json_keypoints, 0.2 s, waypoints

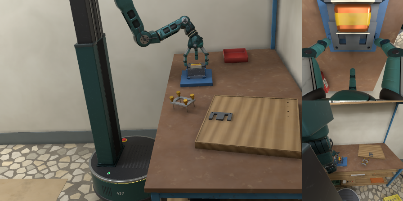R 468 137 84, 0 0 -100, -89 46 0, 122, tips 0 -70 153, 60 35 153, -59 34 153. Base. Camera 622 -1857 774, -20 88 -42, 98 18 -10
{"arm": {"points": [467.3, 137.7, 203.7, 530.6, 104.6, 83.9, 404.5, 170.0, 83.4], "thumb": [0.0, -69.6, 152.8], "index": [60.3, 34.8, 152.8], "middle": [-59.4, 34.3, 152.5]}, "base": [0.0, 0.0, 0.000]}

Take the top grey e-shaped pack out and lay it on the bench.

{"arm": {"points": [467.3, 137.7, 202.6, 523.1, 108.6, 82.8, 412.1, 166.1, 82.4], "thumb": [0.0, -58.6, 152.8], "index": [51.3, 29.8, 152.8], "middle": [-49.4, 29.3, 152.5]}, "base": [0.2, 0.0, 0.000]}
